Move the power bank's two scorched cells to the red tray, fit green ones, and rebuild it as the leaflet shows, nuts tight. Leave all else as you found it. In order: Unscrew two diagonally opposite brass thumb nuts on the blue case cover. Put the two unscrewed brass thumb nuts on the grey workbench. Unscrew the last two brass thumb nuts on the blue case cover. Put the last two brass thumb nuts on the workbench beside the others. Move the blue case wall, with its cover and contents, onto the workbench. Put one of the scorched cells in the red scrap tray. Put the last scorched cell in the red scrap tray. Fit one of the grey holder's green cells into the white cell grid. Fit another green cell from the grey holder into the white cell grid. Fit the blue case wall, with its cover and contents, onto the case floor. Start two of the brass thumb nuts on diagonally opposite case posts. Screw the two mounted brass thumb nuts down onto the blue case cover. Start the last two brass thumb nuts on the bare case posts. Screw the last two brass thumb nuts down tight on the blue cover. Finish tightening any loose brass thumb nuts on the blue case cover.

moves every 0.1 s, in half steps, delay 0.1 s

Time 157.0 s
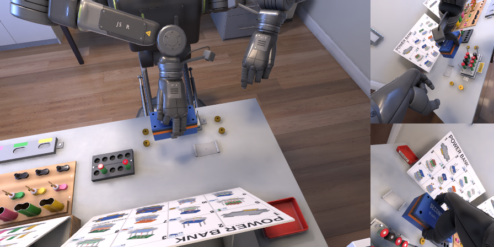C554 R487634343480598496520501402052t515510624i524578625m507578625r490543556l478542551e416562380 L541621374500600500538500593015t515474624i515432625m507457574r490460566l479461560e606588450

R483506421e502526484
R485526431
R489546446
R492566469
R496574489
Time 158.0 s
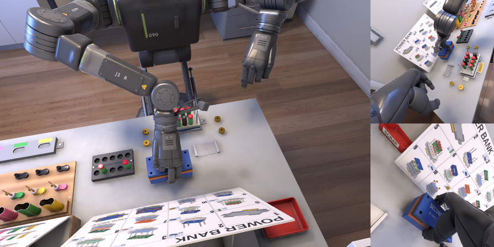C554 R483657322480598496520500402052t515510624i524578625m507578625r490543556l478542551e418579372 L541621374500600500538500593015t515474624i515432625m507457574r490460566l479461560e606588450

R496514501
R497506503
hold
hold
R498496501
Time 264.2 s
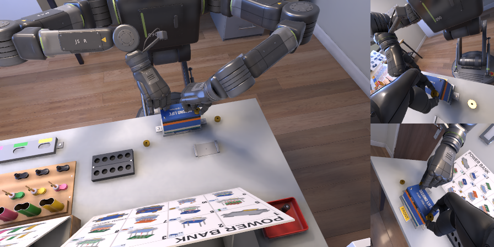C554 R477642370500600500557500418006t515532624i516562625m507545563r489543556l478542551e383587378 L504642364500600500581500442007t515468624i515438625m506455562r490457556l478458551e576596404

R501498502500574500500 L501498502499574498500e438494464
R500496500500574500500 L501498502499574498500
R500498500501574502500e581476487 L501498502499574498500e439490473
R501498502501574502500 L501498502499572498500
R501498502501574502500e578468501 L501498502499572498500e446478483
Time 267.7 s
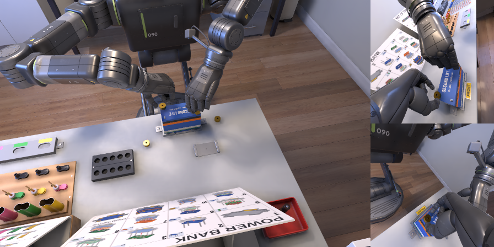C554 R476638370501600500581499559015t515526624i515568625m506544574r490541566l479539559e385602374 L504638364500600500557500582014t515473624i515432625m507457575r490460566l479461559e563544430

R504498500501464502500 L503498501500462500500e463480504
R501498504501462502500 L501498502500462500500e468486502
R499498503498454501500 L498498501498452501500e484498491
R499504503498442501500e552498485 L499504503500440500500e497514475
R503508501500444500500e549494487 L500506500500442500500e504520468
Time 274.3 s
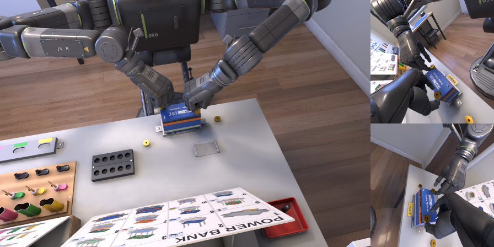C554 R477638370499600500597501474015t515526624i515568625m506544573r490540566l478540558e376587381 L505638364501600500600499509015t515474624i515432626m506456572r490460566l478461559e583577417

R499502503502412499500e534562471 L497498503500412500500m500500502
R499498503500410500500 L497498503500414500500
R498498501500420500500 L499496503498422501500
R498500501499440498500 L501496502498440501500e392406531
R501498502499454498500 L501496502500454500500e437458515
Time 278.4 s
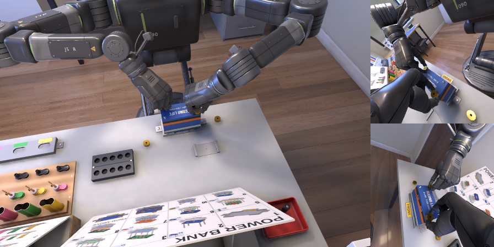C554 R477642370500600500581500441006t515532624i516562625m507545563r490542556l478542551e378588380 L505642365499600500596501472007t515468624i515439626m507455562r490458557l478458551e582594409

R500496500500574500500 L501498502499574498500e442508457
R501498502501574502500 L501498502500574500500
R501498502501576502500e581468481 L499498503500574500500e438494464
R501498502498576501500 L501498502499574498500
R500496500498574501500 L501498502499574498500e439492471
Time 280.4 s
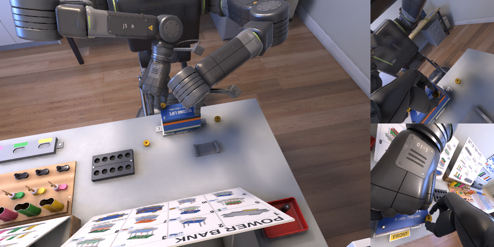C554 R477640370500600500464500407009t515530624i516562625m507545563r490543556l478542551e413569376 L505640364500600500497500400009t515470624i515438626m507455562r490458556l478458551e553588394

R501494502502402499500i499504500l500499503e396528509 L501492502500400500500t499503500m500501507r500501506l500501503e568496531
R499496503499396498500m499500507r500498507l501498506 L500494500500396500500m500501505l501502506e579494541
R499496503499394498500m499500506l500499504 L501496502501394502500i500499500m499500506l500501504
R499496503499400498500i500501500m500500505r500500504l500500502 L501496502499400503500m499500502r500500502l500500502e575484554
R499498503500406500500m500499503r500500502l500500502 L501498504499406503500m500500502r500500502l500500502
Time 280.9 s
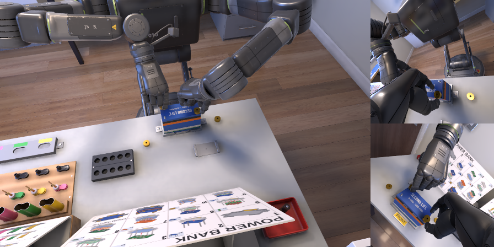C554 R477638369499600500547501412015t515526624i515567625m506544570r490541563l479540556e388576379 L505638364501600500575499434016t515474624i515432626m507456569r490459562l478460556e570585402

R499500503499410498500m500500502r500500502l501499503 L501498502498410501500m500500502r500500502
R501500502501412497500m500500502 L501498502500412500500r500500502e541462555
R500498500502414499500r500500501 L501498502499414503500m500500502r500500502l500500501
R500498500502414499500e500566483 L499496503498414501500m500500502e515436554
R501500502502414499500 L500498504498414501500m500500502l501500501e490416549
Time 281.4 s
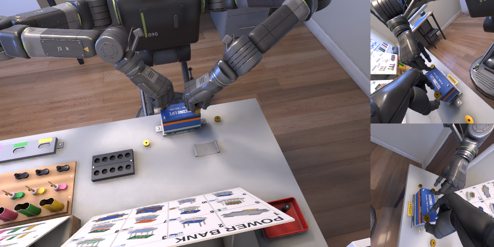C554 R477638369499600500597501474015t515526624i515568625m506543574r490541565l479539559e376587382 L505638364501600500600499510015t515474624i516432626m506456572r490459565l478460558e583577417

R498500501502412499500 L498498501500414500500m500500502
R501496502499410498500 L497496503500412500500e404358545
R501498502499420498500 L499498503498422501500l500501501
R499498503499440498500 L501494502498440501500e394406532
R499498503500456500500 L501498502500454500500e441460513
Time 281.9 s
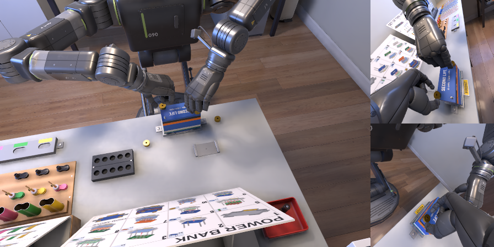C554 R477638369500600500588500548015t515526624i515568625m506543574r490541566l479539560e384599375 L505638364500600500566500575015t515474624i516432626m506456574r490459566l479461559e567547429

R503498501500462500500 L501500502500460500500e465480503
R503498501498462501500 L501498502500462500500e465482503
R501500502498462501500 L501496502500462500500e470486501
R499502503501452502500 L499500503500452500500e487502490
R501502502501440502500 L498504501498438501500e500516474
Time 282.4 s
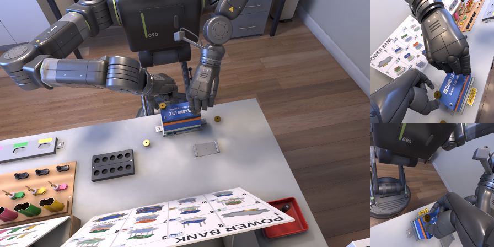C554 R477638369500600500563500577015t515526624i515568625m506543574r490541566l479539560e392601371 L505638365500600500534500594015t515474624i516432626m506456574r490459566l478461560e555540431

R503510501500446500500 L500510500498444501500e506524465
R503514501500464500500 L500512500500462500500e506524465
R499514503498480501500 L499514503500480500500e506522472
R499512503498490501500 L499512503500490500500e508518477
R499508503 L500508504500496500500e506512487
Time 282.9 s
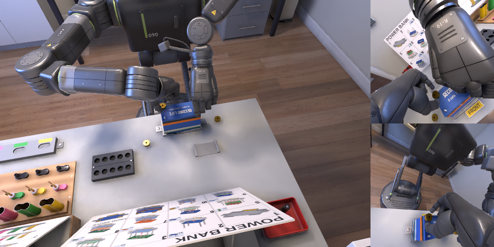C554 R477641369500600500529500596015t515526624i515568625m506543574r490541566l479539560e402603368 L505641364500600500495500600015t515474624i516432626m506456574r490459566l478461560e556544424

hold
R499500503500500500500
hold
Rt500502500i500498500 Lt500498500i500503500
R500498500500502500500t500505500i500495500 L500498500500502500500t500495500i500506500e507506497
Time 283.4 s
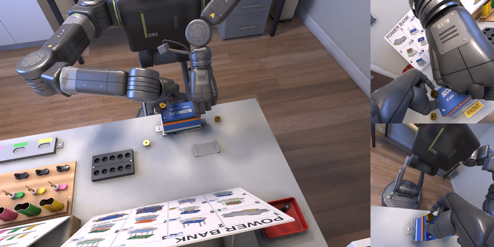C554 R477642370500600500528500596015t515526624i515568625m506543574r490541566l479539560e402604368 L505642365500600500493500600015t515474624i516432626m506456574r490459566l478461560e557546423

R500496500500504500500t500505500i500495500 L500498500500504500500t500495500i500506500e517514493
R500496500500508500500t500505500i500495500 L500498500500506500500t500495500i500507500e523516493
R501498502500508500500t500504500i500499500 L501498502500508500500t500499499i500503499e524516495
R499498503500510500500t500502500 L501498502500510500500t501492498i501509497m500500499r500500499l500500499e524518495
R499498503500512500500t500505499i501492498 L499498503500514500500t501486496i502514495m500500497r500500497l501500497e528522495
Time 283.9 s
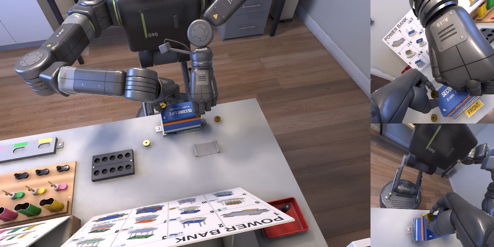C554 R477642369500600500533500594008t515531625i515565626m506543574r490541566l479539560e401604368 L505642364500600500498500600009t515471624i515437626m506456574r490459566l478461560e561549422

R501498502498524501500t501510497i502486496m500500497r500500497l500500498 L499498503500526500500t502482495i503517494e546534497
R501498502498538501500t501507497i502490497l501500497 L499498503500538500500m500500497r500500497l501499497e566552497
R499498503500556500500i501491498m500500497r500500497 L499498503498554501500t501483495i503517494m500500497r500500497l501499497e580568500
R498498501500566500500t501508497i501490497m500500497r500500497l501500497 L501498502498566501500m500500497e572562508
R498496501500570500500t502511497i501489497m500500497r500500497 L501498502500570500500m500500497r500500497l500500498
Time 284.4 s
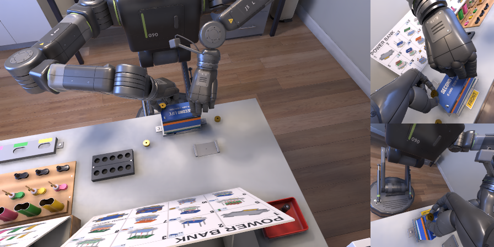C554 R477642370499600500563500578006t515532624i516563626m506543571r490540562l480539557e394604370 L505642364500600500532500595007t516469624i516439625m507456570r490459561l479460555e574559421

R498496501499568498500t502512497i502487496m500500497r500500497l500500498 L498498501500568500500e541546505
R498498501499570498500t502514496i502486495m500500497r500500497l500500498 L498498501500570500500i503518494m500500497r500499497l500500498e545574493
R500498500499570498500t502515495i502484494m500500497l500501498 L500498500501570502500e545598484
R500496500500570500500t503516495i502483494m500500497r500501498l500501498 L501498502501572502500m500500497r500499498l500499498
R500496500500572500500t503514496i502487496m500500497 L501498502500574500500
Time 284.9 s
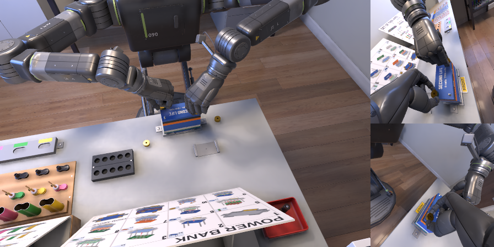C554 R477642369500600500597500526006t515532624i516562625m507544566r491540558l479539553e380600376 L505642364500600501581500558007t516469624i516439626m507456566r490459558l479460552e587576421

R498496501500574500500t502512497i501489497m500501498r499501498l500501499 L501498502497574499500m500499498r500499499l500499499
R499498503499574498500t501507498i501494498r499501499 L501498502498574501500
R499498503500574500500l500501499e499464507 L501498502500576500500e473540459
R501498502500574500500i501493498r500502500 L501498502500576500500
R501496502500574500500r500501500l500501500 L501498502500574500500
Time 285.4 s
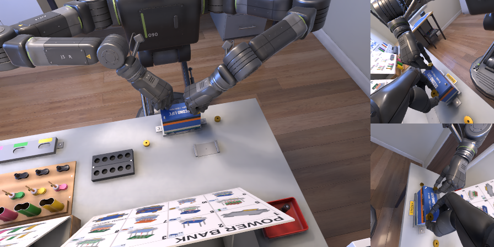C554 R477642369500600500592500461007t515532624i516563625m507544563r490542557l478541551e375592380 L505642364500600500600500495007t516468624i516438626m507455563r490458557l478459551e586592413

R501496502500576500500 L501498502500574500500e452516455
R501498502500576500500 L501498502499574498500
R501498502498574501500 L501498502499574498500
R501498502498574501500e569470479 L501498502500574500500e441504459
R501496502500576500500t501509498i501492498 L501498502500574500500
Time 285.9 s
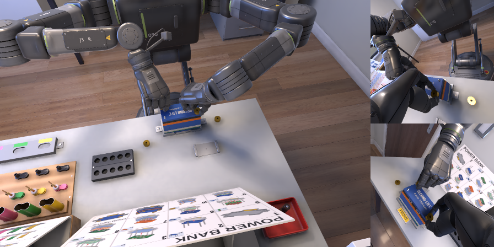C554 R477642370500600500548500412007t515531624i515562625m507544563r490543557l478542551e385586377 L505642364500600500575500434007t516468624i516438626m507455563r490458557l478459551e574597402

R501496502500576500500 L501498502499574498500e438488469
R501498502501574502500t502511497i501491498 L501498502499574498500
R501498502501574502500t502513496i501490497r500501499e578478490 L501496502499574498500
R501498502501574502500t503515495i502488496e577458504 L499498503500574500500e445484481
R501498502500566500500t502517495i502487496e569444515 L499498503500566500500e452468489
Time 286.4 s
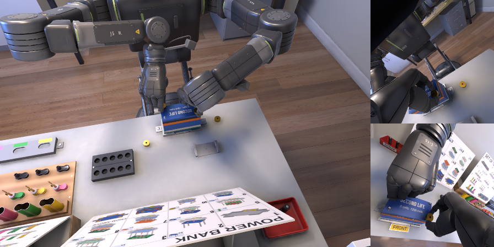C554 R477642370500600500483500402007t515531624i515561625m507544563r490543556l478542551e405579372 L505642364500600500517500401007t516468624i516438626m507455563r490458557l478459551e559596394

R501498502500554500500t503518494i502486495e553448520 L501496502499552498500e459460495
R501498502500534500500e534466514 L501498502499534498500
R500496500500516500500
Rt503513496i501491497m500501499l500500499
Rt503508498i501495499
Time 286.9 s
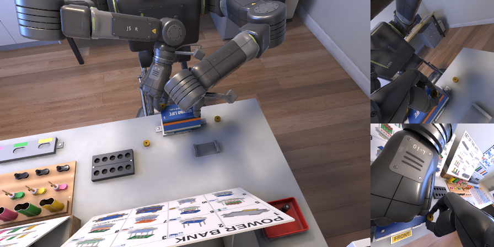C554 R477642370500600500451500413006t515531624i515561625m507544563r490543556l478542551e417569376 L505642364500600500484500401007t516469624i516439626m507455563r490458557l478459551e551589393

Rt503510497i501493498
Rt501505499i500496499 L499496503t500492497i501509497
R500496500t499500500i500499500m500499501l500500501 Lt499500500i500501500
R500492500500496500500t500499500i500501500 L499492503498498501500t500501500i500499500
R501486502500490500500t500499500i500502500 L499484503498492501500t500501500i500498500
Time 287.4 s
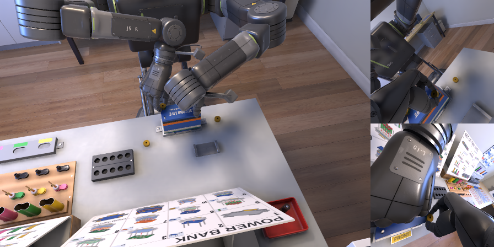C554 R477642369500600500451500413009t514529625i515562625m507545563r490543556l478542551e417569376 L505642364500600500484500401009t516470625i516437626m507455563r490458557l478459551e551589393

R499482503500474500500t501499500i500502500 L501480502500474500500t500501500i500498500e511490506
R499482503500448500500t500498500i500503500 L501482502500448500500t500503500i500498500e523488510
R499486503500424500500i500503500m500500502r500500503l500500501 L501486502500424500500t500504500i500496500m500502503r500501502l500500502e543492517
R499490503500406500500t500498500i500503500m500499507r500498506l501497503 L499490503500406500500i499497500m500501503r500502506l500501503e564500526
R499494503500398500500m500499509r500496505l501499503 L501494502501398502500m500500506l501503504e577498536
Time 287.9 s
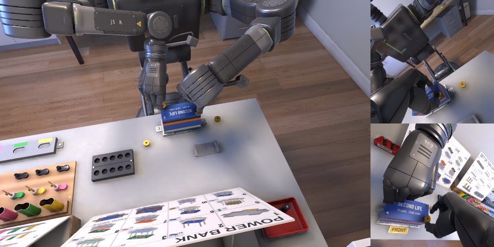C554 R477638369500600500493500400013t515527625i515566625m507544564r490543558l477542552e407568377 L505638364501600500527500404014t515474624i516433626m507456565r490458558l478459552e556587395

R499496503500396500500m500500506r500498505l501499505 L501496502499396503500i499499499m500500506l501501505
R499498503499398498500m499500504r500501503e398548519 L501496502498398501500m500499504r500500502e578486550
R499498503501404497500r500501503l501499504 L499498503500402500500m500500502r500500502l500500503
R499498503502408499500m500500502r500500502 L501496502501408502500m499500502r500500502l500500502e561474555
R501498502501414497500 L501498502499414503500r500500502
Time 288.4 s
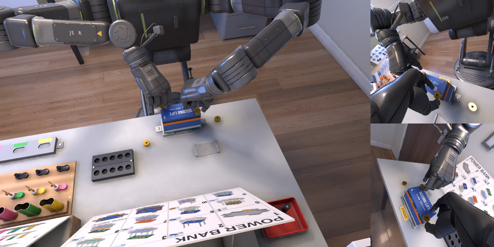C554 R477638370499600500574501433014t515526624i516568625m506543573r490541565l479539558e382578381 L504638364501600500593499463016t515474624i515432625m507456571r490460564l479461558e576584407

R503498501501416497500r500499501l500500501 L501498502498418501500i500501500m500500502r500500502l500500501e536460552
R500498500499416498500e491560489 L499498503498416501500m500500502
R500498500500416500500e506574476 L499496503498416501500
R498502501500412500500 L499498503498412501500e481410549
R501498502500412500500 L499498503500414500500e439376546
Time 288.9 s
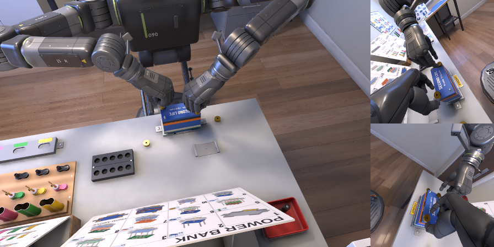C554 R477638369499600500600501503014t515526624i516568625m507543574r490540566l479539560e376592380 L505638364501600500592499538015t515475624i515432625m506456574r490460566l479461560e583572420

R499496503500412500500 L497496503500416500500
R499498503502428499500 L499496503498428501500e377378537
R499500503501448497500 L501496502498446501500e413430524
R501500502500460500500 L501498502500458500500e450468509
R503498501498462501500 L503498501500462500500e463480504
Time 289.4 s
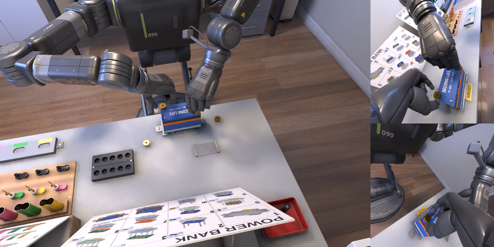C554 R477638370501600501579499562014t515526624i516568625m507543574r490540566l479539560e386600374 L504638364500600500553500585015t515475624i515432625m506456574r490460566l479461560e561543430

R503498501498462501500 L501498502500462500500e467484503
R501500502498458501500 L499498503500458500500e477492496
R499502503500446500500 L496502501500446500500e493508481
R501504502500442500500 L500506500498440501500e501518470
R503512501501454502500 L502512499498452501500e504524466
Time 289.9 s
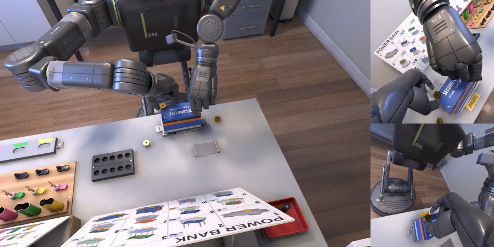C554 R477638370501600500546499589014t515526624i516568625m507543574r490540566l479539560e396602370 L504638364500600500514500599015t515475624i515432625m506456574r490460566l479461560e555540430

R501514502499470503500 L501514502500468500500e507524469
R499516503498484501500 L500514504500484500500e509522475
R499510503 L499510503500492500500e508516482
R499504503500498500500
L499502503
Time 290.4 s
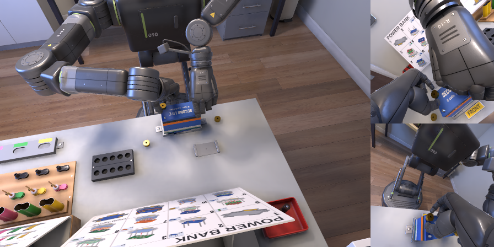C554 R477642370500600500528500596014t515526624i516568625m507543574r490540566l479539560e402603368 L505642364500600500493500600015t515475624i515432625m506456574r490460566l479461560e557545423

hold
R501498502
Rt500504500i499497500 Lt500496500i500503500
R501500502500504500500t500506500i499496500 L501498502500504500500t500495500i500504500e513510495
R501500502500506500500i500495500 L501498502500506500500t500495500i500504500e521516494
R501500502500508500500t500505500i501494500 L501498502500508500500t499496500i500504500e524518495
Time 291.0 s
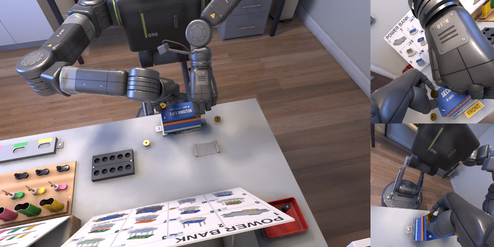C554 R477642370500600500529500596009t515530625i515565626m507543574r490540566l479539560e402604368 L505642364500600500494500600010t516471624i515435625m506456574r490460566l479461560e557546422

R500498500500508500500t500501499i500498499 L501500502500508500500t499501500i500504500e524518495
R500498500500510500500t501508497i501492497m500500499r500500499l500500499 L501498502500510500500t500495499i501504499e526518496
R501498502500516500500t501514495i502486495m500500497r500500497l501500497 L499498503500518500500t501488497i502510497m500500497r500500497l500500498e535524497
R499498503500530500500t502516495i503482494 L499500503500532500500t501482494i502515494l501500497e554540495
R499496503500546500500m500500497r500500497l501500497 L499498503498546501500i502515495m500500497r500500497e575560498
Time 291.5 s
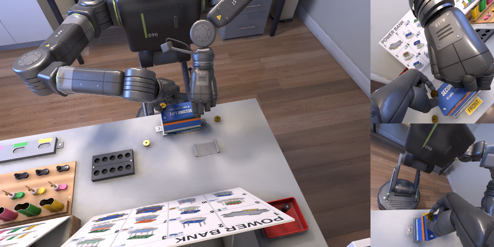C554 R477643369500600501540500592006t515533624i515563625m507543572r490540564l479539558e400604369 L505642364500600500507500600007t515469624i516437625m506456573r490460564l478461558e564551421

R501496502498560501500i503484495m500500497r500500497l500500497 L501498502498558501500t501483495i502516495m500500497r500500497l501499497e579568503
R500496500500568500500m500500497r500500497 L501498502500568500500t501487496i502513496m500500497
R498496501499570498500m500500497r500500497l500501498 L501498502500570500500t500493498i501508498m500500497r500500497l500500498
R498498501499570498500 L498498501500570500500t500492498i502509498m500500497r500500497l500500498e544556502
R499498503499570498500m500500497r500501497l500501498e451480524 L498498501500570500500t499494498i501507498m500500497l500500498e549588489
